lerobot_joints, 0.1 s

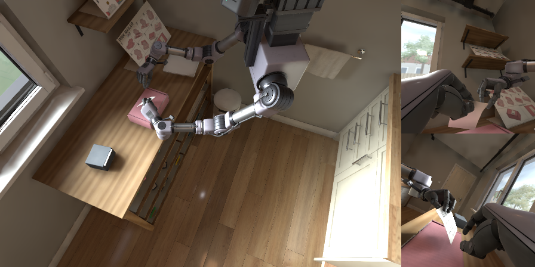R joints 31 17 75 80 -70 -56, 643 -201 155, 24 56 -80, 52 62 59, 4, tips 15 32 125, 22 60 125, 5 44 74, -11 40 66, -27 37 59. L joints 30 -10 64 90 -60 -62, 617 -81 164, 12 -91 -40, -55 28 -79, 0, tips 15 -42 124, 21 -52 125, 5 -58 124, -12 -43 55, -28 -40 50. Torso joints 659. Base. Camera 399 761 1286, -4 -47 -88, -99 12 -2
{"right_j1.pos": 31.5, "right_j2.pos": 16.9, "right_j3.pos": 75.3, "right_j4.pos": 80.0, "right_j5.pos": -70.5, "right_j6.pos": -55.5, "right_grip.pos": 5, "right_thumb_x.pos": 15.2, "right_thumb_y.pos": 32.4, "right_thumb_z.pos": 124.5, "right_index_x.pos": 21.6, "right_index_y.pos": 60.0, "right_index_z.pos": 125.2, "right_middle_x.pos": 5.0, "right_middle_y.pos": 43.5, "right_middle_z.pos": 74.0, "right_ring_x.pos": -11.3, "right_ring_y.pos": 39.8, "right_ring_z.pos": 66.1, "right_little_x.pos": -27.0, "right_little_y.pos": 37.4, "right_little_z.pos": 59.3, "left_j1.pos": 30.2, "left_j2.pos": -9.6, "left_j3.pos": 63.5, "left_j4.pos": 89.6, "left_j5.pos": -60.1, "left_j6.pos": -62.1, "left_grip.pos": 0, "left_thumb_x.pos": 14.9, "left_thumb_y.pos": -42.2, "left_thumb_z.pos": 123.7, "left_index_x.pos": 20.8, "left_index_y.pos": -51.5, "left_index_z.pos": 125.3, "left_middle_x.pos": 5.0, "left_middle_y.pos": -57.9, "left_middle_z.pos": 124.1, "left_ring_x.pos": -11.8, "left_ring_y.pos": -42.9, "left_ring_z.pos": 55.3, "left_little_x.pos": -27.7, "left_little_y.pos": -40.1, "left_little_z.pos": 50.5, "t1.pos": 658.8, "forward.pos": 0.0, "left.pos": 0.0, "turn_left.pos": 0.0}

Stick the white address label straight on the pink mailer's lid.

{"right_j1.pos": 31.3, "right_j2.pos": 16.9, "right_j3.pos": 75.7, "right_j4.pos": 79.8, "right_j5.pos": -70.3, "right_j6.pos": -55.3, "right_grip.pos": 5, "right_thumb_x.pos": 15.3, "right_thumb_y.pos": 32.2, "right_thumb_z.pos": 124.6, "right_index_x.pos": 21.8, "right_index_y.pos": 60.2, "right_index_z.pos": 125.3, "right_middle_x.pos": 5.0, "right_middle_y.pos": 43.5, "right_middle_z.pos": 73.3, "right_ring_x.pos": -11.3, "right_ring_y.pos": 39.8, "right_ring_z.pos": 66.3, "right_little_x.pos": -27.0, "right_little_y.pos": 37.4, "right_little_z.pos": 59.4, "left_j1.pos": 35.3, "left_j2.pos": -12.3, "left_j3.pos": 53.4, "left_j4.pos": 91.7, "left_j5.pos": -57.8, "left_j6.pos": -65.9, "left_grip.pos": 0, "left_thumb_x.pos": 17.0, "left_thumb_y.pos": -51.2, "left_thumb_z.pos": 119.8, "left_index_x.pos": 19.8, "left_index_y.pos": -42.1, "left_index_z.pos": 121.2, "left_middle_x.pos": 5.0, "left_middle_y.pos": -56.1, "left_middle_z.pos": 123.3, "left_ring_x.pos": -11.6, "left_ring_y.pos": -42.6, "left_ring_z.pos": 55.6, "left_little_x.pos": -27.5, "left_little_y.pos": -39.9, "left_little_z.pos": 50.5, "t1.pos": 658.8, "forward.pos": 0.1, "left.pos": 0.2, "turn_left.pos": 0.0}
